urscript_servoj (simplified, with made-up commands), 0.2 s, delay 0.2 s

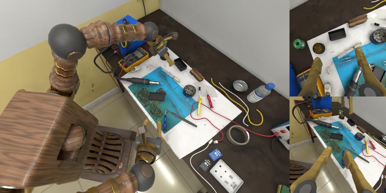R joints 144 -5 27 93 64 -45 68, 466 117 132, 1 85 -53, 100 -2 0, 34. L joints 150 -5 -43 98 36 -38 -20, 487 491 128, 36 27 -89, 59 -81 0, 94. Torso joints 145. Camera 496 -28 672, -13 44 -89, 98 16 -7
right: servoj([2.5164, -0.0856, 0.4753, 1.6169, 1.1141, -0.7815, 1.1860])
right: rq_move(169)
left: servoj([2.6191, -0.0834, -0.7453, 1.7123, 0.6329, -0.6581, -0.3431])
left: rq_move(16)
set_torso([0.145])

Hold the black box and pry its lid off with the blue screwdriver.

halt
